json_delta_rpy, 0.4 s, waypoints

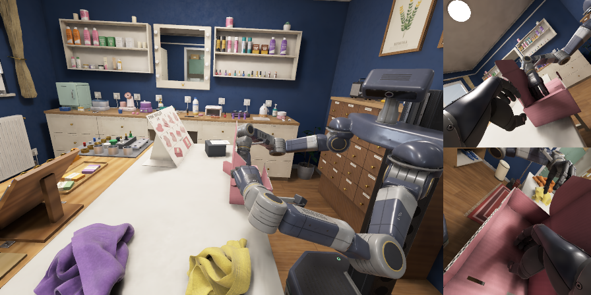R 554 -34 817, 0 1 -100, 10 100 1, 37, tips 15 21 124, 21 74 125, 4 73 125, -12 73 122, -27 75 109. L 579 192 923, 10 -71 -69, -10 69 -72, 36, tips 15 -21 124, 21 -72 125, 4 -72 125, -12 -73 122, -27 -75 109. Base. Camera 667 796 1251, 0 -95 -32, -100 -1 5

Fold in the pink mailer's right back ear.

{"right": {"position": {"x": 0.5, "y": -1.9, "z": -11.9}, "rotation": {"roll": -1.1, "pitch": 0.1, "yaw": -0.2}, "grip": 0.21, "thumb": {"thumb_x": 0.5, "thumb_y": 4.4, "thumb_z": -0.4}, "index": {"index_x": -0.4, "index_y": -4.9, "index_z": -0.9}, "middle": {"middle_x": 0.0, "middle_y": 0.1, "middle_z": 0.2}, "ring": {"ring_x": 0.0, "ring_y": -0.1, "ring_z": 0.0}, "little": {"little_x": -0.5, "little_y": 0.4, "little_z": -0.1}}, "left": {"position": {"x": -56.1, "y": 3.7, "z": -3.9}, "rotation": {"roll": 14.5, "pitch": 2.4, "yaw": 7.5}, "thumb": {"thumb_x": -0.2, "thumb_y": 0.6, "thumb_z": 0.1}, "index": {"index_x": -0.6, "index_y": -0.4, "index_z": 0.0}, "middle": {"middle_x": -0.8, "middle_y": -0.4, "middle_z": -0.6}, "ring": {"ring_x": 0.0, "ring_y": 0.1, "ring_z": 0.0}, "little": {"little_x": 0.1, "little_y": 0.3, "little_z": -0.1}}, "base": {"forward": 0.1, "left": 0.1, "turn_left": 0.0}}
